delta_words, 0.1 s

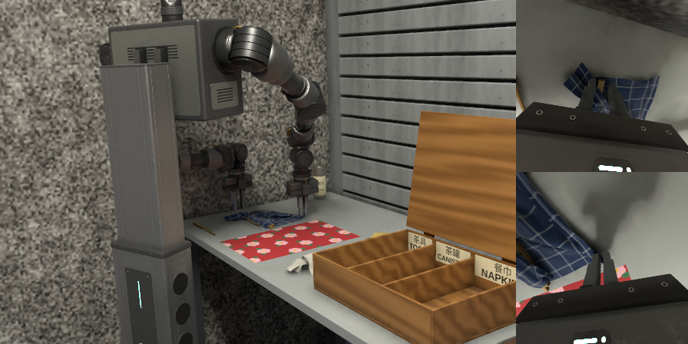R 132 610 2136, -1 100 5, 94 -1 33, 7. L -107 595 2205, 0 100 0, 87 0 49, 23. Base. Camera 639, -1 21 98, 100 6 0

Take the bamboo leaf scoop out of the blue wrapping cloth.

R right 0 open 1 L down 19 away 2 tipaway 0 B500500500
